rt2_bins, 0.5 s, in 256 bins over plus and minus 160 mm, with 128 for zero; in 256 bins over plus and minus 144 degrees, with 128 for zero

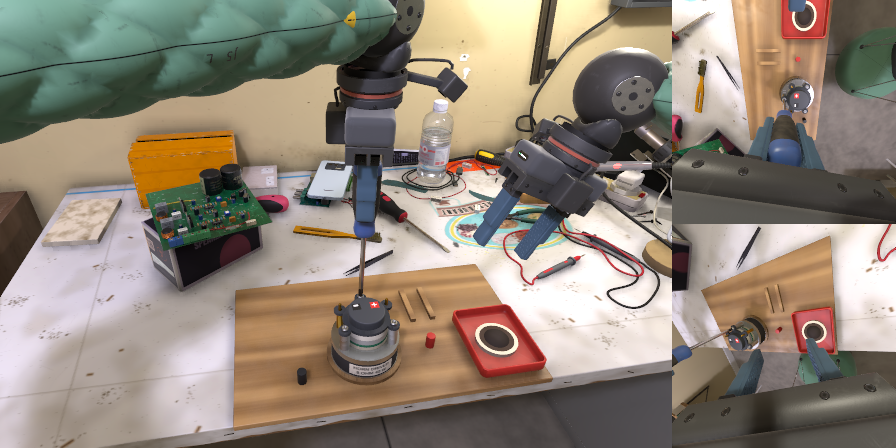R 627 -362 923, 15 39 -91, -33 -84 -42, 60. L 708 -199 990, 0 0 -100, -82 57 0, 29. Camera 342 65 1261, 71 -43 -56, -52 -86 1

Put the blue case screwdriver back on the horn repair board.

0 134 132 132 128 125 133 135 128 128 139 128 128 130 255
